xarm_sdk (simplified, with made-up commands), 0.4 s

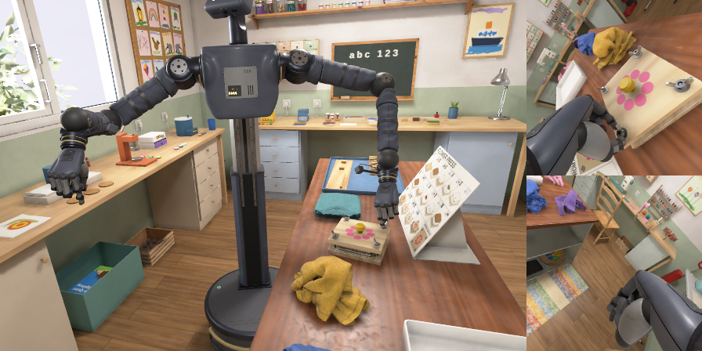R 578 -446 294, 0 -1 -100, 100 0 0, 0, tips 21 44 80, 17 48 125, 6 43 74, -10 40 66, -22 39 60. L 425 460 74, 9 16 -98, -84 55 1, 5, tips 17 -32 124, 16 -61 125, 6 -43 72, -10 -41 64, -21 -39 58. Base. Camera 1413 5 629, -94 4 -34, 6 100 -5
right.set_servo_cartesian([578.2, -445.6, 293.9, -180.0, 0.3, 90.0])
right.set_gripper_position(0)
right.move_thumb(20.8, 44.2, 80.5)
right.move_index(17.2, 48.0, 124.6)
right.move_middle(6.2, 43.4, 74.4)
right.move_ring(-10.2, 40.2, 66.3)
right.move_little(-21.9, 39.0, 59.8)
left.set_servo_cartesian([425.3, 460.5, 74.3, 179.3, 10.8, -123.2])
left.set_gripper_position(48)
left.move_thumb(16.9, -31.9, 124.0)
left.move_index(15.5, -61.4, 125.4)
left.move_middle(6.5, -43.2, 71.7)
left.move_ring(-9.6, -40.6, 63.7)
left.move_little(-21.2, -39.3, 57.6)
base.move(0.0, 0.0, 0.0)

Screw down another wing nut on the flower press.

right.set_servo_cartesian([578.1, -445.2, 294.1, -180.0, 0.3, 90.0])
right.move_thumb(20.7, 44.1, 80.4)
right.move_index(16.9, 47.8, 124.7)
right.move_middle(6.1, 43.8, 74.0)
right.move_ring(-10.4, 39.6, 67.0)
right.move_little(-21.8, 39.0, 59.7)
left.set_servo_cartesian([424.1, 459.5, 74.6, 179.8, 11.1, -139.4])
left.set_gripper_position(45)
left.move_thumb(15.1, -33.0, 123.7)
left.move_index(15.5, -61.5, 125.3)
left.move_middle(6.4, -43.2, 72.0)
left.move_ring(-9.6, -40.6, 63.9)
left.move_little(-20.9, -39.3, 57.8)
base.move(0.0, 0.1, 0.0)
